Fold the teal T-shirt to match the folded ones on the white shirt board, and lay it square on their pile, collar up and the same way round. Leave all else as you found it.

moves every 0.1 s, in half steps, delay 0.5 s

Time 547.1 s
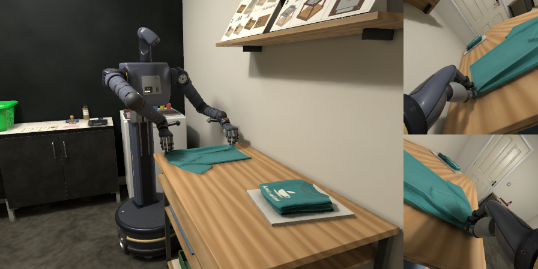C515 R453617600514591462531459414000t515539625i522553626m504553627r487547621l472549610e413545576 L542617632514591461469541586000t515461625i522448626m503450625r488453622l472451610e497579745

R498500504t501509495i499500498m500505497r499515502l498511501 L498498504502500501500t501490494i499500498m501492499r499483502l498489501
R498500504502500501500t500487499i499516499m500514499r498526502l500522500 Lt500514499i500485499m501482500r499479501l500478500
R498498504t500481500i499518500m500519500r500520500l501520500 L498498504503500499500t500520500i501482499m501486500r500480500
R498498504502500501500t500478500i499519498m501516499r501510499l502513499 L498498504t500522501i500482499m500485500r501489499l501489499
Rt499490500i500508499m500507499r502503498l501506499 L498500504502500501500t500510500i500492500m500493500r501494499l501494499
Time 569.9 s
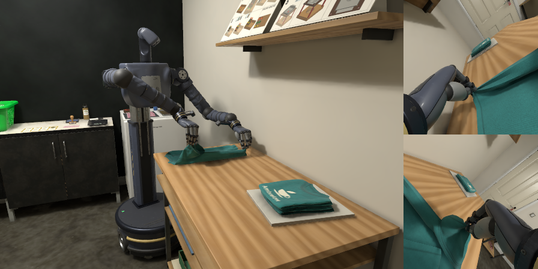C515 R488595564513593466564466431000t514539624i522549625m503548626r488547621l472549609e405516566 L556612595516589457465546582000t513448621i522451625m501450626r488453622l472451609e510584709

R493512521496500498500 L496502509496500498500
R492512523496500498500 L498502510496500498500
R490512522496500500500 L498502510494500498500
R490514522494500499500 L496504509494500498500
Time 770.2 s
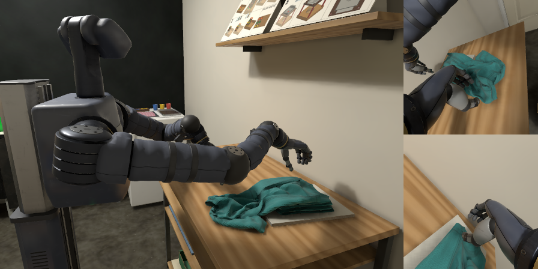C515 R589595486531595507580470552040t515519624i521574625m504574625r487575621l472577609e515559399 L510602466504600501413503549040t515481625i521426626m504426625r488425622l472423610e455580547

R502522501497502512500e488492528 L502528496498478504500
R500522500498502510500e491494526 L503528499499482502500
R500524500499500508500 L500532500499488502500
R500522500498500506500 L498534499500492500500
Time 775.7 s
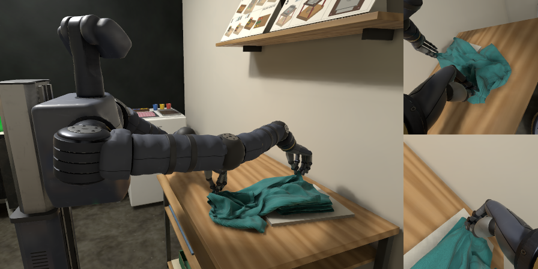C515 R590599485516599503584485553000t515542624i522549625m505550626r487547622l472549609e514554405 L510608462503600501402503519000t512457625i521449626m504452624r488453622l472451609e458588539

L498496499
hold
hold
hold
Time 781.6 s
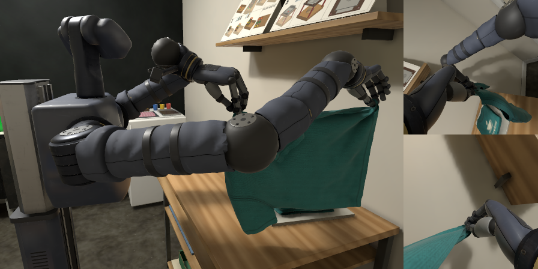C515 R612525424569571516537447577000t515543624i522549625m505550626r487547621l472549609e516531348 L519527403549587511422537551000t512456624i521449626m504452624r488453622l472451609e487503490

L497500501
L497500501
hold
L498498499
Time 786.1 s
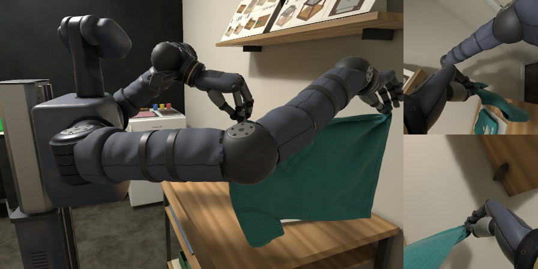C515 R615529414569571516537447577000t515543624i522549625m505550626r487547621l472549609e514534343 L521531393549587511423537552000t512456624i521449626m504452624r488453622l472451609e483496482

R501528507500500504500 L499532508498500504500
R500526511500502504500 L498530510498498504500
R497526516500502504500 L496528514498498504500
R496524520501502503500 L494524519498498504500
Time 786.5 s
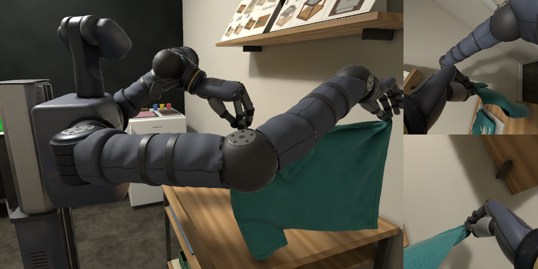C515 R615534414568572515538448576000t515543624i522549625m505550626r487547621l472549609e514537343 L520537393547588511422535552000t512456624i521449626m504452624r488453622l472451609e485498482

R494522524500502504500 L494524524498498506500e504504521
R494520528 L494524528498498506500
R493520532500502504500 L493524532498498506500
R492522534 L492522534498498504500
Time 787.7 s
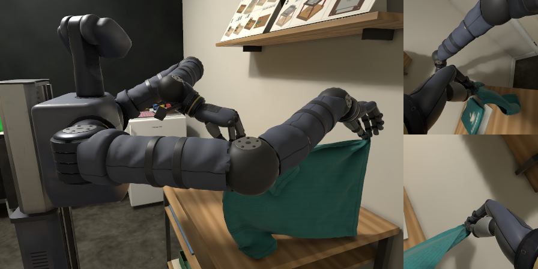C515 R612551430561578513546451574000t515543624i522549625m505550626r487547621l472549609e517541350 L517555408538592508418530548000t512456624i521449626m504452624r488453622l472451609e488506497

R494530528500502504500 L494530528499498506500
R494528528502504505500 L494528528499498506500
R494526528502504505500 L493530527498496506500
R494528528500502504500 L494530528498496506500
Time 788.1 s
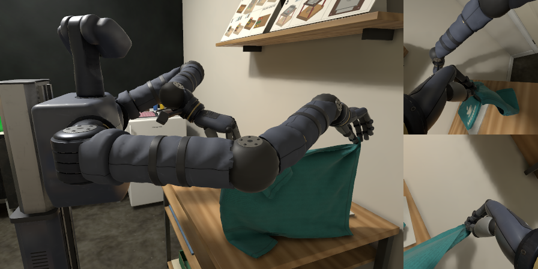C515 R611555435559580513548452573000t515543624i522549625m505550626r487547621l472549609e518542353 L516561414535593507416528546000t512456624i521449626m504452624r488453622l472451609e489510502

R494530528500502504500 L494530530498496506500
R494528528500504504500t506537478 L494530530498496506500
R496526529501504503500 L493530527498496506500
R494526530503502503500 L493530527498498506500
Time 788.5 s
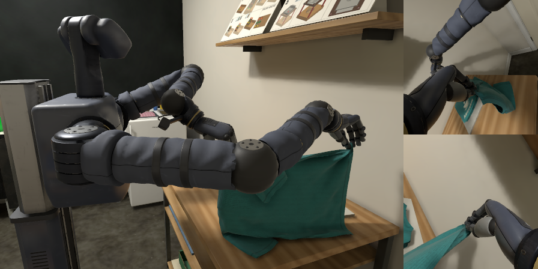C515 R610562441556582513552453571000t515543624i522549625m505550626r487547621l472549609e519545358 L515567420531595507413525543000t512456624i521449626m504452624r488453622l472451609e488513508

R494528528502502505500 L494528530498498506500
R494526528500504504500 L494528530498496506500
R494524530 L494528530498496504500e491512525
R493524532501502503500 L494528530498496504500
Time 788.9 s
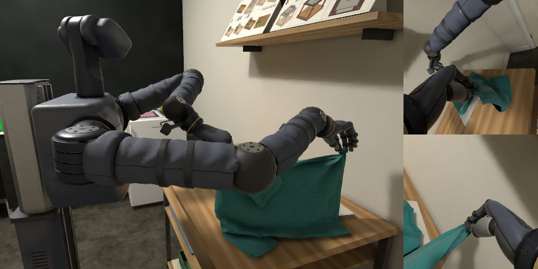C515 R608568448554584512555455570000t515543624i522549625m505550626r487547621l472549609e520548363 L513575427527596506411522540000t512456624i521449626m504452624r488453622l472451609e488518513

R494526528501504503500 L492526529498496504500
R494524530501504503500 L492528529498496504500
R495524531501502503500 L494526530498496504500
R495522531501502503500e499502528 L494526530500496504500
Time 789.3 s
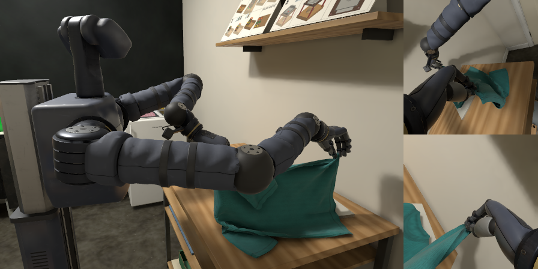C515 R607574454551585511558456568000t515543624i522549625m505550626r487547621l472549609e520550368 L512580433523597505410520538000t512456624i521449626m504452624r488453622l472451609e487522520

R494522530501502503500 L494524530498496504500
R494520528501502503500 L493524527498496504500
R493522527501502503500 L493524527498496504500
R495520526501504503500 L494524528498498504500
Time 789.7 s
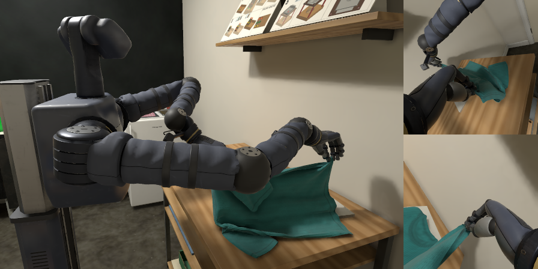C515 R606579460550586511560457567000t515543624i522550625m505550626r487547621l472549609e520553374 L510586439521598504408518535000t512456624i521449626m504452624r488453622l472451609e485526526

R494520528 L495524526498498504500
R495518526502502501500 L493522525498496504500e485508520
R493518525501502503500 L493520525
R494518524 L494518524499498502500
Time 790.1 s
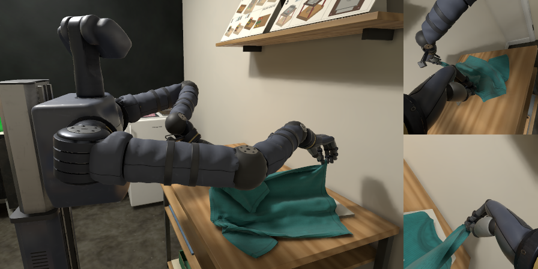C515 R604584466548587511562458566000t515544624i522550625m505550626r487547621l472549609e520554380 L509592445518598504407516532000t512456624i521449626m504452624r488453622l472451609e482530531

R495516526502502501500 L494518524498496504500
R496516524502502501500 L495520522
R495514522501502503500 L495520522500498504500
R495514522499502502500 L494516519500498504500
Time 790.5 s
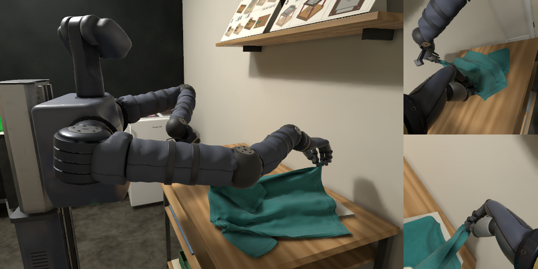C515 R603588472547588511564458564000t515544624i522550625m505551626r487547621l472549609e519556386 L508597451515599503406514530000t512456624i521449626m504452624r488453622l472451609e478532536

R496514520500502500500 L496514520
R495514522502502501500e492500523 L497516518498498504500
R496512520e496492524 L495516517
R497510518500502500500e493492521 L495514515499498502500
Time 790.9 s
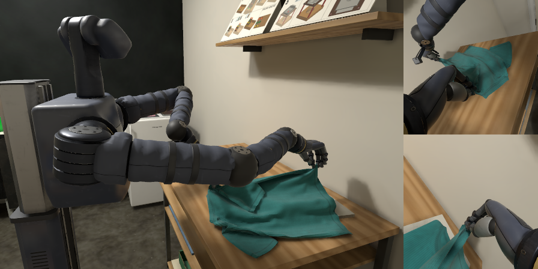C515 R602592477546588511566459563000t515544624i522550625m505551626r487547621l472549609e518558392 L507601456513599503405512528000t512456624i521449626m504452624r488453622l472451609e475536541

R495510517500502500500e493496521 L495512515499498502500
R495508515 L495512515498498504500
R498506514502502501500 L496510514
R498506510 L499506508
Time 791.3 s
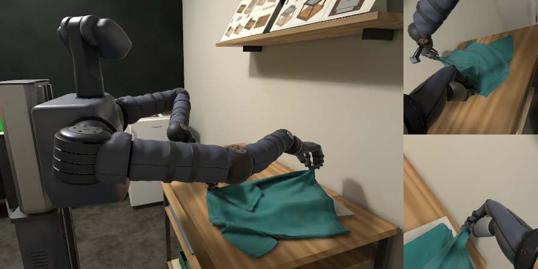C515 R601595482545589510567459562000t515544624i522550625m505551626r487547621l472549609e516558397 L506604460511599502404510527000t512456624i521449626m504452624r488453622l472451609e471538544

hold
hold
hold
hold
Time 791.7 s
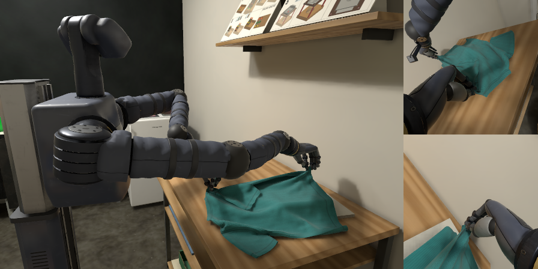C515 R600597485545589510568459561000t515544624i522550625m505551626r487547621l472549609e515557402 L505607463509600502404508525000t512456624i521449626m504452624r488453622l472451609e468539547

hold
R498502504 L498502504499498502500
R499504506 L499506508
R498506510 L496510514
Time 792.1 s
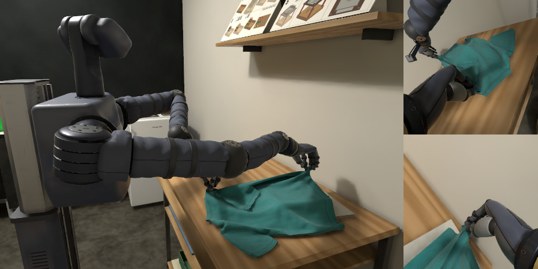C515 R600598486544589510568459560000t515544624i522550625m505551626r487547621l472549609e514558402 L505607464509600502404508525000t512456624i521449626m504452624r488453622l472451609e468539548

R497506512500502500500 L495512515499500502500
R496508514 L495514515501498503500
R496510514 L497516516501498503500
R499512513 L498518514498498504500
R499514513500502500500 L498520514e488504508
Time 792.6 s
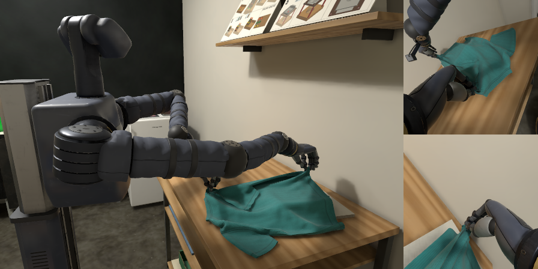C515 R600598488544589510568459560000t515544624i522550625m505551626r487547621l472549609e514558404 L505609466508600501403508524000t512456624i521449626m504452624r488453622l472451609e466540549

R496514514 L496520514499498502500
R494514513 L497518512499498502500
R497512512 L498520510
R498514510 L499518508501498503500
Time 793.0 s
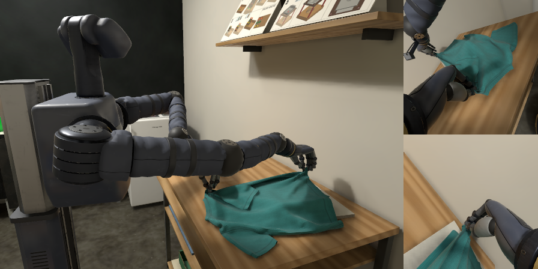C515 R599601490544589510569459560000t515544624i522550625m505551626r487547621l472549609e512559408 L504612469506600501403506523000t512456624i521449626m504452624r488453622l472451609e464542551

R497512507 L498516506
R498510506 L498514504
hold
L499502502
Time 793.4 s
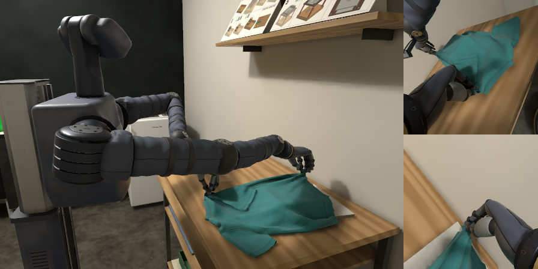C515 R598603493544589510569459559000t515544624i522550625m505551626r487547621l472549609e509560413 L504616471505600501403505522000t512456624i521449626m504452624r488453622l472451609e462543552

R499500502
hold
R500500500
hold
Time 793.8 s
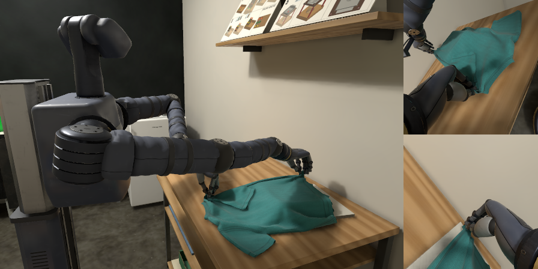C515 R598606494544589509570459559000t515544624i522550625m505551626r487547621l472549609e507560416 L503619473504600501402503521000t512456624i521449626m504452624r488453622l472451609e461545553

hold
R500498500t506536479i496478489l500501500 Lt508462478i497524488r500499500l500499500
R500496500501500503500t504522488i498488494m500495495r500506501l499506501 L500498500t506476487i498513494m500500498r499493500l498494501
Rt501498498i500506499m499509498r499514501l498515501 Lt503502498i499494500m500489501r499483502l498484501
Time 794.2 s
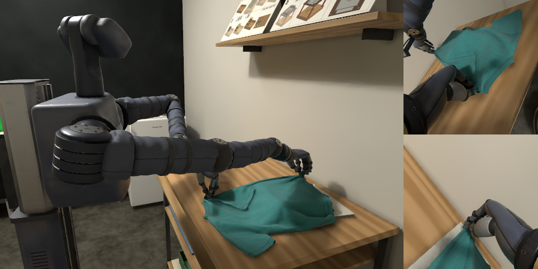C515 R598606494544589510569459559000t515544624i522550625m505551626r487547621l472549609e507560416 L503619473504600501402504521000t512456624i521449626m504452624r488453622l472451609e461545553

R500496500499500502500t500481501i500516501m500514500r500516500l500521500 L500498500t502520501i499489499m500484502r500483500l500482501
R500496500499500502500t500478502i499519501m500517500r500518500 L500498500t503523501i500483500m500486501l502488500
R500494500498500504500t500481502i498516500r501511499l501508499 L500496500t503522501i500485498m501483501r501492499l501492499
R500496500t500493500i498507499m500505499l501503499 Lt501508500i500492499m500491500r500494500l501494499
R500496500t500499500i499501499m500501500 Lt501500500i500499500m500496501r500496500
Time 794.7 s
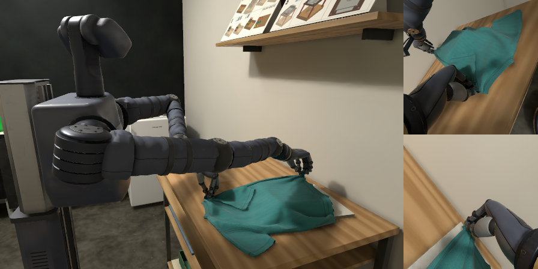C515 R598605494543590510570460559000t515544623i523551626m504554625r487553622l471555610e507560416 L503619473504600501402503521000t512456623i521446626m504449623r487446622l471445610e461545553

Lt500497500
hold
Lt499499500m500501500
hold
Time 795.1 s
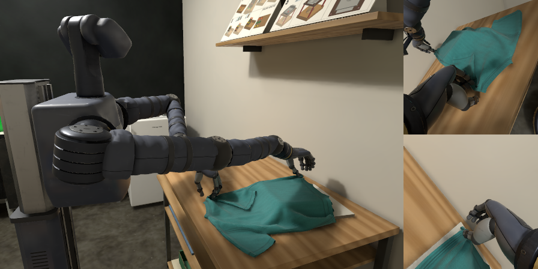C515 R598605494542591509571462559032t515523624i521570625m504570625r487570621l472571609e506559418 L503618473504600501402503521034t515479624i521429625m504430625r488432622l472430609e461545553

R500498500t500496500i500504500m500504500r500504500l500505500 L500498500t500504500i500496500m500496500r500495500l500496500
R498484499t500495500i500505500r500505500 L500490500t500505500m500495500l500495500
R496468498501500503500m500504500 L499482502
R496458494 L499476502
R492456494499500502500 L499474502
R491458492498500504500 L500472504
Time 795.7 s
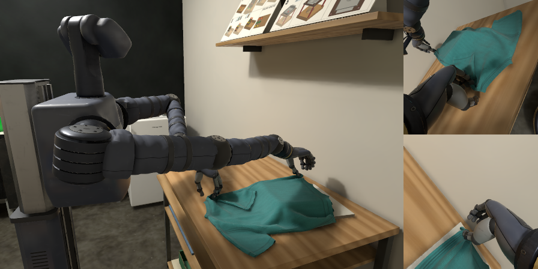C515 R598604494542590509571462559032t515523624i521570625m504571626r488571621l473573609e506559418 L503618473504600501402503521032t515477624i521430626m504430625r487430622l473427609e461545553

R490460489 L499470506
R487462484500500504500 L499468508e486472507
R485464478499500506500e520478459 L500466509
R485464469499500508500e523466453 L503466508499500502500
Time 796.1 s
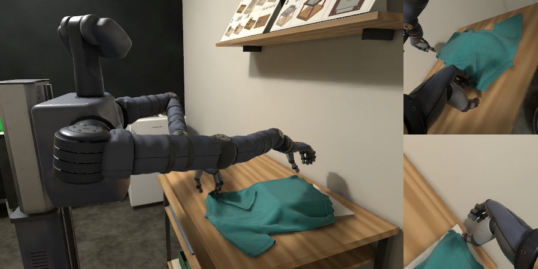C515 R597596494541591509571462559040t515519624i521575625m504574626r488575621l473576609e510556412 L503614473504600501402503521040t515481624i521426626m504426626r487426622l473423609e460542554

R480466461498500510500e522472444 L506466511
R477468453498500510500 L511466516
R475468448498500510500 L514464517
R474472443498500510500 L517464516
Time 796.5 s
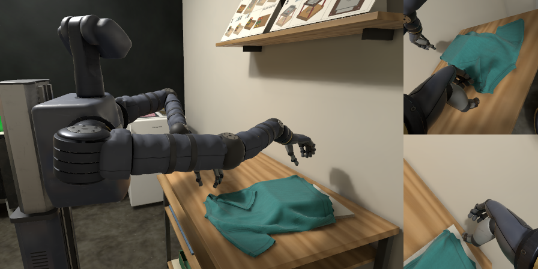C515 R594588491538592509572465559041t515519624i521575625m504574626r488575621l473576609e514552404 L503607475504600501402504521040t515481624i521426626m504426626r487426622l473423609e457537555

R473472441498498510500 L521464518
R472474438498498510500 L524464521499500502500
R472476440498500510500 L524464521
R471476442498500510500e504482441 L526464520
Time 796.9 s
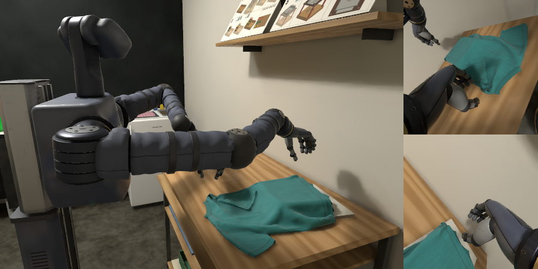C515 R589581481532595507575471560041t515519624i521575625m504574626r488575621l473576609e519548391 L505600478503600501402503521040t515481624i521426626m504426626r487426622l473423609e452532557

R472476444498500510500 L526466520
R474478445498500510500 L524468519
R476480446498500510500 L524468519
R474482445496500509500 L524468519
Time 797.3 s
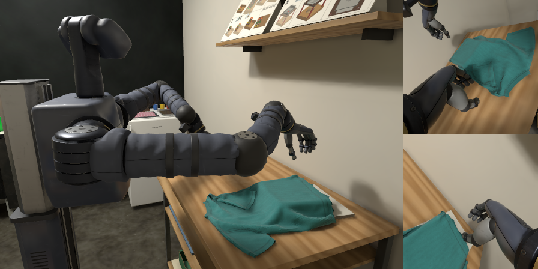C515 R582575466524597506576477560041t515519624i521575625m504574626r488575621l473576609e521546376 L511591483502600500402502521040t515481624i521426626m504426626r487426622l473423609e448529558

R473482447496500509500 L523468517499500502500e497482497
R474484449498500510500 L522470514
R476486450498500510500 L522472514
R478488451499500508500 L522476514502500501500
